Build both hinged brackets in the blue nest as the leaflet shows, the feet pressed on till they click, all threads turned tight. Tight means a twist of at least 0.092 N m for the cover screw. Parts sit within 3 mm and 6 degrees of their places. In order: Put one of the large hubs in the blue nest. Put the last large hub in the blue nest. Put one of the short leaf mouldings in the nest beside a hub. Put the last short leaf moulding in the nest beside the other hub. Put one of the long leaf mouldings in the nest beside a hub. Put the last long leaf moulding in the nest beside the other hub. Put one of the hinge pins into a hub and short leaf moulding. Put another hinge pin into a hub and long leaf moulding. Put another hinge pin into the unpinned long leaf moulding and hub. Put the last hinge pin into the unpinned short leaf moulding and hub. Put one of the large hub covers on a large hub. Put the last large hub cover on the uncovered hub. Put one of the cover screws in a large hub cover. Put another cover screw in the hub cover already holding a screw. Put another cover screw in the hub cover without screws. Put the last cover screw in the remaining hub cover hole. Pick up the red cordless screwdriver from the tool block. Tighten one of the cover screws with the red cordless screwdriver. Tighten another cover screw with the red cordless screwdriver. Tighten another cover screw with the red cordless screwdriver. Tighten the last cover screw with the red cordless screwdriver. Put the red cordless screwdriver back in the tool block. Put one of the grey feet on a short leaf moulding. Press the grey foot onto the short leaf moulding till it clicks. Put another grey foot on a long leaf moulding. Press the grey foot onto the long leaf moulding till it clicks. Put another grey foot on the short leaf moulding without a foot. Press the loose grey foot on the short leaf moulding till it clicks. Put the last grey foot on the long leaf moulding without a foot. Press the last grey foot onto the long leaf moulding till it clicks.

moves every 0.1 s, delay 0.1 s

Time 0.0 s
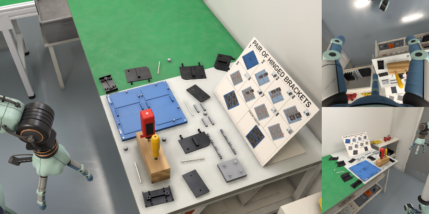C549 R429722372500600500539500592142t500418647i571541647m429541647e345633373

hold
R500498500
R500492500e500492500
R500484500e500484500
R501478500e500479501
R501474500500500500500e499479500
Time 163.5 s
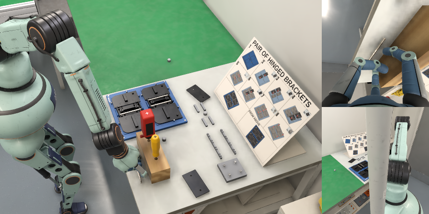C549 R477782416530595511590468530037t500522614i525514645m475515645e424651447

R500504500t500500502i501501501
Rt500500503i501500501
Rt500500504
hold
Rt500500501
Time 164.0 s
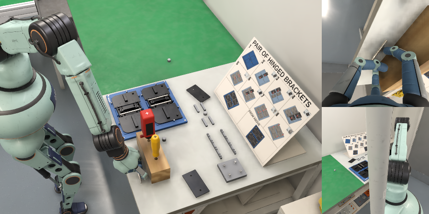C549 R477784416530595510590468531039t500522618i526515646m474515646e425652446

R498500499
R496500499
R496500498
R496500498
R495500499
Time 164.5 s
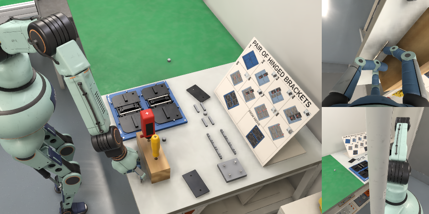C549 R475784416530595510590468531039t500522619i526515646m474515646e424652446

R495500499
R496501498
R496501498t500500499
R496500499t500499500i500500501
R496500499m499498501
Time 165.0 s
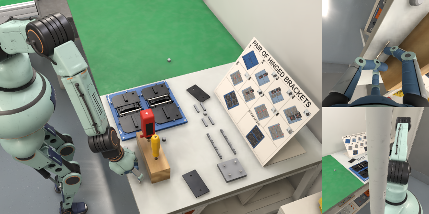C549 R473784415530595510590468531039t500521619i526516647m474516646e423651445

Rt500500501i501498501m499497501
Ri501497500m499496501
Ri501496499
Rt500500499i501495498m499496500
R499501500
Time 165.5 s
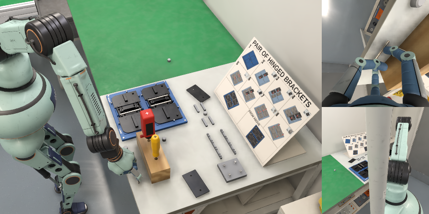C549 R472784415531595510590468531038t500521620i526514647m474515647e423651445

R498501499i501499499m499498499
R497501499t500500501i500502500
R497500499i499503501m500502500
R498498499i499504502m500503500
R500494500i500502501
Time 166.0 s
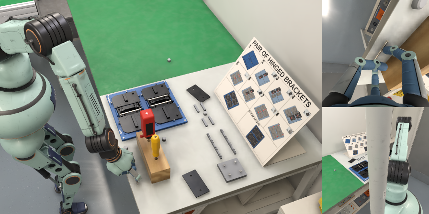C549 R471783414530595510590468531039t500521620i526515646m474515647e422650445

R501491500t500500499m500501500
R500489500m500499500
R499489500
R500493500
Rt500500501
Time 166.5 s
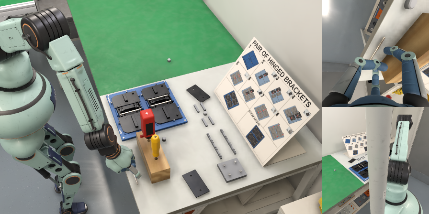C549 R471778414530595510590468531039t500521619i526516647m474516647e421647446

hold
R500500500
R500498500t500488506i507503494m493504494
R500492500t500462513i501500486m498500486
R500487501m499500487
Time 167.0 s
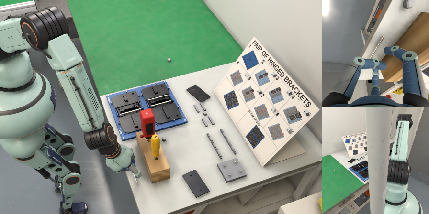C549 R471778414530595510590468531037t500515623i528516644m472517643e421647446

R502488502498500505500i496498492m505497492
R505492502497500511500i493496497m508496497
R507497503495500515500i489494499m511494499
R507501502494501517500t500497499i499499499m501499499
R507508502494501514500t500502498i496498498m503498498
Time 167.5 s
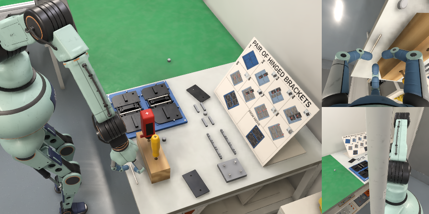C549 R473774415511599504594488532025t500483633i519511633m481511632e424645452

R505514501496501510500t500501500i496497500m504498500
R503516501498501506500t500500501i496498501m503498501
R501514500t500499501i497498501m503498501
R500508501t500501499i498499499m502499499
Rt500504497i494497496m506497496
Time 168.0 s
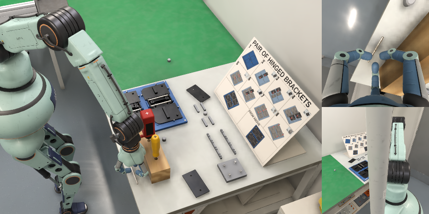C549 R474780416501600500595499531020t500483632i516509633m484509632e429652453

R500500500t500500499i498499499m502499499
Rt500502499i496497498m504498498
Rt500497502i502501502m499501502
hold
Rm498501502
hold
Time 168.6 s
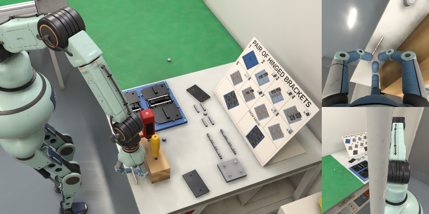C549 R474780416502600500595498531017t500483632i514508632m486508632e429652453

hold
R500505500500498500500
R500510500500496500500
R500513500500496500500
R500511500500497500500
R500509501
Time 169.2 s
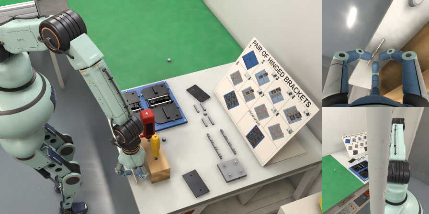C549 R474784416501600500594498535018t500483632i515508632m486508632e431655452

R500508501
R500505500
hold
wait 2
R500501500t500505500i496498500m504498500
hold
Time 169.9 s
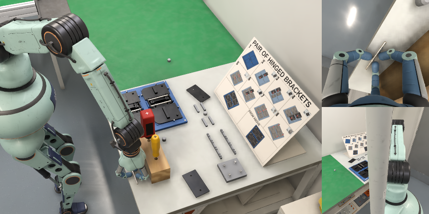C549 R474787416501600500593498536018t500483632i515508632m486508632e431657452

Ri496498500m504498500
Rt500501500i499499499m501499499
Rt500503498i495497497m505497497
R500501500t500506496i491495494m509495494
Rt500506496i491495494
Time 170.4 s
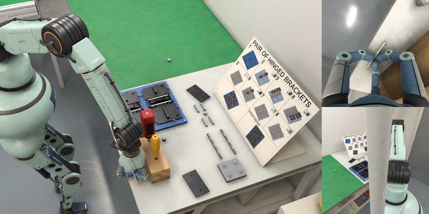C549 R474787416501600500593498536006t500488631i509506631m491506631e431657452

Rt500503499i497497498m503497498
hold
R500496500i497497497m503496497
R500491500t500502500i499498499m501498499
R500488500
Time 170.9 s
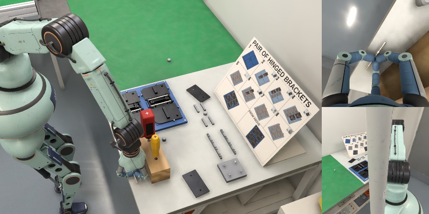C549 R474786416502600500593498536004t500489631i507506631m493506631e431655452

R500486500
R500480500
R499472502
R493467511500497500500
R486468522500493500500
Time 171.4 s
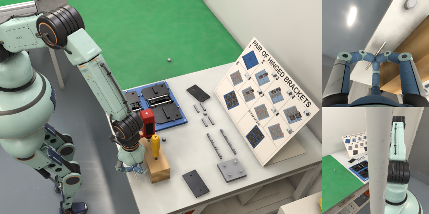C549 R474775417502600500593498536004t500489632i508506631m493506631e427646456

R478478536499486500500
R471490548497480500500
R468497555497476500500
R468499558497474501500
R472500559496471501500
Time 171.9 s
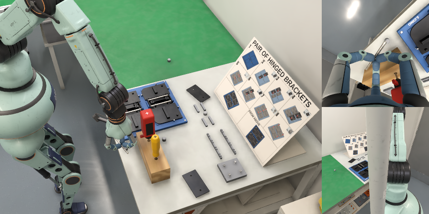C549 R460767440503600496576500565004t500489632i508506631m493506631e420629471

R477500560496468502500
R482500560496465502500
R489500559495463503500
R501500557495463503500
R512501556495464503500
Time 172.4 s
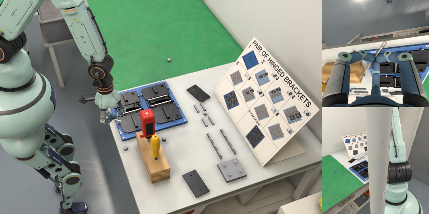C549 R451767469504599490529508595004t500489632i508506631m493506631e418623487

R523502551495465504500
R530505546495467504500
R526513534497478503500
R517520520499489502500
R508520509500496500500
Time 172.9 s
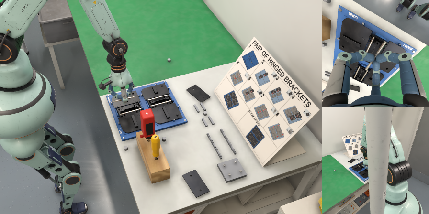C549 R462769494505598483471518594004t500489632i508506631m493506631e423628504

R502515502
R500508500
hold
hold
hold
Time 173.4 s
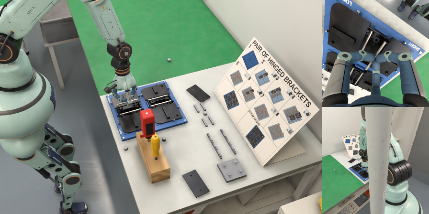C549 R464776497506598484467517593004t500489632i508506631m493506631e429633506

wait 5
R501500499
hold
hold
hold
R500505501
R500510502500500499500
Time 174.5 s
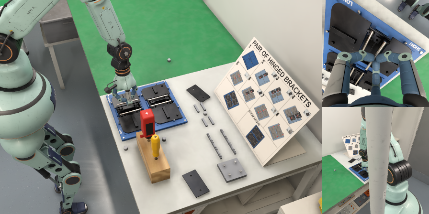C549 R465776496506598484467518593004t500489632i508506631m493506631e429633506

R500511501
R500509501
R500507500
R500506500
R500504500
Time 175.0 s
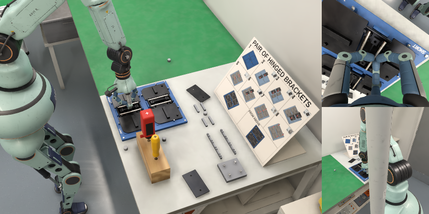C549 R465782497507598484468518593004t500489632i508506631m493506631e432637506

hold
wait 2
Rm500498499
Rt500499500i502499500m498499500
Rt500497501i505501501m495501501
Rt500496501m494501501
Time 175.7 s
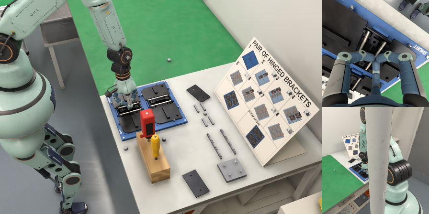C549 R465782497507598484467518593005t500489632i508506631m493506631e432637507

Ri505502501
R500500500t500497501
Rt500497501i503501501
hold
hold
R500500500i501501501
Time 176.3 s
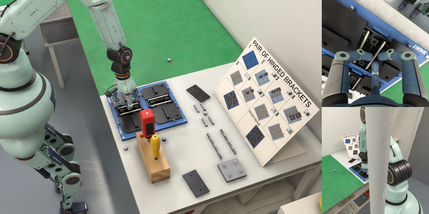C549 R465782497507598484467518593015t500485632i514508632m487507632e432637507

R500499500t500498502
R500497500t500499502
R500496500i499500500
R500497500t500501500i499499500
R500498500
Rt500501499
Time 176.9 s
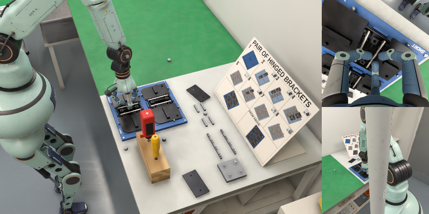C549 R464780497507598484467518593016t500484634i514508633m487507632e431636507

Rt500501499
hold
hold
R500493500t500488500i510506500m490506501
R500485500t500482501i515509501m485509501
R500477500
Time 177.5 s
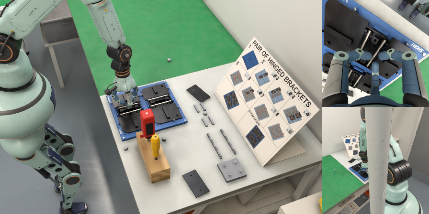C549 R465777497507598484467518593032t500475633i520512633m480512633e429633506

R500471500m492505501
R500462500t500498500
R499456500
R499451500
R500448500
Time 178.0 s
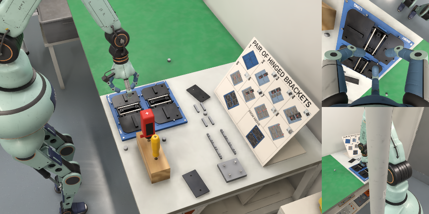C549 R464759497507598484467518593049t500467634i528516634m472516634e418623505

R500442500
R500437500
R500437500
R501441499
R501449499
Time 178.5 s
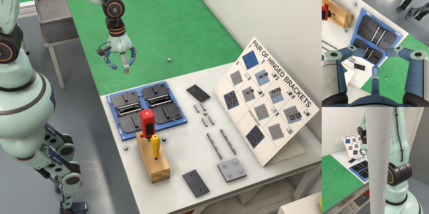C549 R464726497508598484467518593049t500467634i528516634m472516634e395609503

R500460500
R500473500
R501482500
hold
R501498500
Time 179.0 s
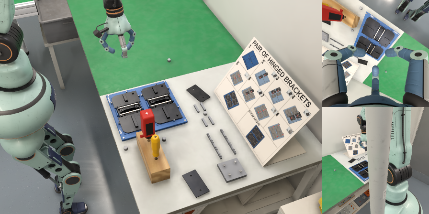C549 R464709497507598484467518593049t500467634i528516634m472516634e383606502

hold
hold
hold
B500498500
B501495500
R500500499 B502492500
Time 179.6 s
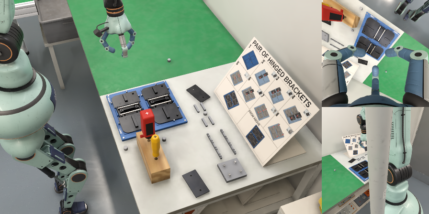C549 R465709497507598483467518593049t500467634i528516634m472516634e384606501

B503488500
B503485500
B503482500
B504479500
B505476500
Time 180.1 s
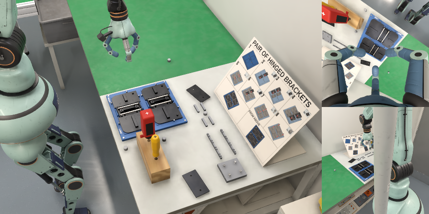C549 R469709490507598483467518593049t500467634i528516634m472516634e387606496

B506473500
B506471500
B506469500
B507467500
B507465500
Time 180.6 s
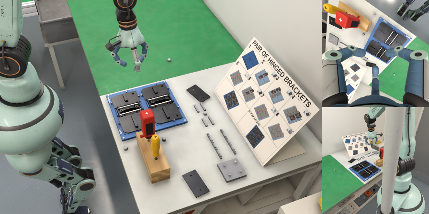C549 R477709477507598483467518593049t500467634i528516634m472516634e395606483

B507464500
B507463500
B508462500
B508461500
B508460500
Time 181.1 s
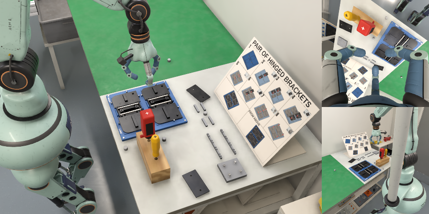C549 R489709458507598483467518593049t500467634i528516634m472516634e408606463

B508460500
B508460500
B508461500
B508462500
B508464500
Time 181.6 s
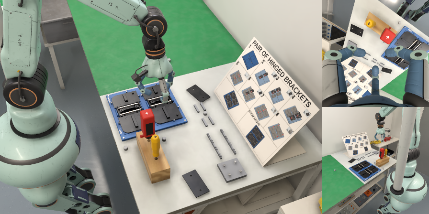C549 R500709441507598484467518593049t500467634i528516634m472516634e418606448

B507465500
B506467500
B506469500
B506471500
B506473500
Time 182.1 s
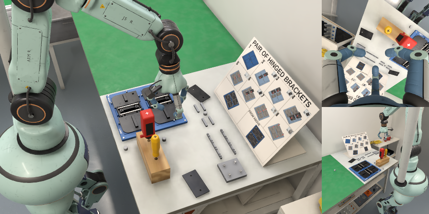C549 R510709424507598484467518593049t500467634i528516634m472516634e429606429

B505476500
B504479500
B503482500
B503485500
B503488500
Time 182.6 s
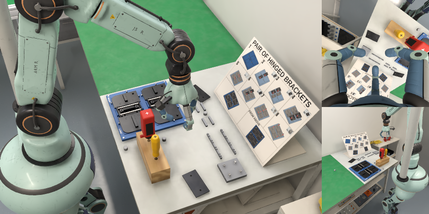C549 R516709414507598484467518593049t500467634i528516634m472516634e435606419

B502491500
B501495500
hold
hold
hold
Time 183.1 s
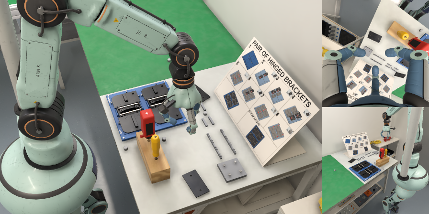C549 R518709412507598484467518593049t500467634i528516634m472516634e437606417

hold
R501501501
R502504507
R504508515500499500500
R507514525501497501500
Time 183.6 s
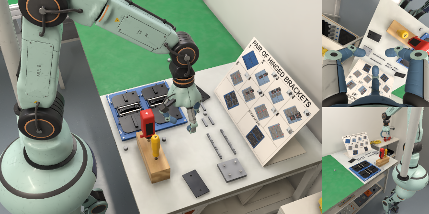C549 R518710414507598483467518593049t500467634i528516634m472516634e437606418

R510520535501496501500
R513526546501496501500
R515529554502495501500
R515531556502495501500
R516533558502494501500
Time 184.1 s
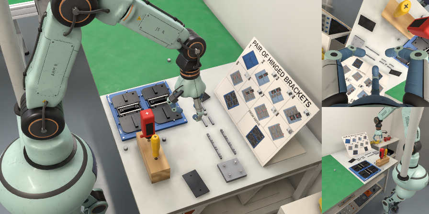C549 R525723437506599485460516590049t500467634i528516634m472516634e450611424

R516532558503494501500
R516532559503495500500
R516533560503495500500
R516533559503494501500
R516533559502494501500
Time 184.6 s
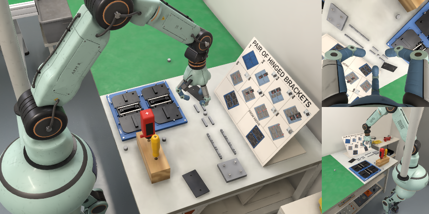C549 R534743472505599489450512586049t500467634i528516634m472516634e470628444

R517533559502494500500
R517532558503494500500
R515531555504493500500
R514528548503494500500
R512527542502496500500
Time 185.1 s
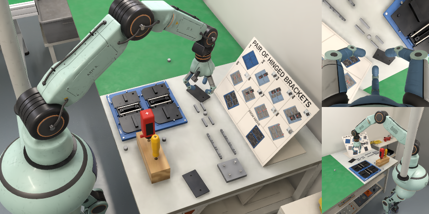C549 R542760502504600493440508580049t500467634i528516634m472516634e480652461

R510526534502498500500
R508526526
R505522515
R502516505
R501508500
